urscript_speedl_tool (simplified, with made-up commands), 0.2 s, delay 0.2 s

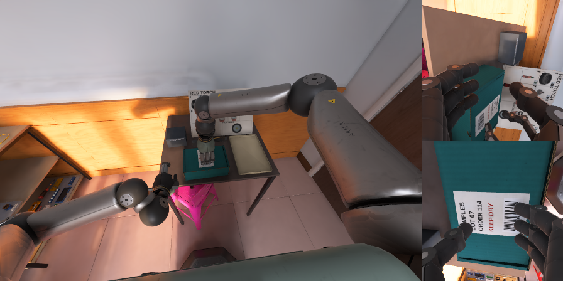R -27 566 436, -3 99 16, 21 16 -96, 53, tips 0 -36 145, 23 35 147, 0 35 146, -23 36 146. L -184 546 322, -12 53 84, -7 -85 53, 38, tips 0 31 145, 23 -26 147, 0 -25 147, -23 -25 147. Base. Camera 1488, 0 73 68, 100 0 0

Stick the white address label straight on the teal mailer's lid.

right: speedl(in_tool([0.193, 0.002, -0.070, 0.19, 0.00, 0.00]), a=5)
right: rq_move(115)
right: set_thumb([0.000, 0.000, 0.000])
right: set_index([0.000, 0.000, 0.000])
right: set_middle([0.000, 0.000, 0.000])
right: set_ring([0.000, 0.000, 0.000])
left: speedl(in_tool([-0.003, 0.000, -0.001, 0.00, 0.00, 0.00]), a=5)
left: rq_move(116)
left: set_thumb([0.000, 0.019, 0.000])
left: set_index([0.000, -0.019, 0.000])
left: set_middle([0.000, -0.018, 0.000])
left: set_ring([0.000, -0.019, 0.000])
set_base([0.000, 0.000, 0.00])
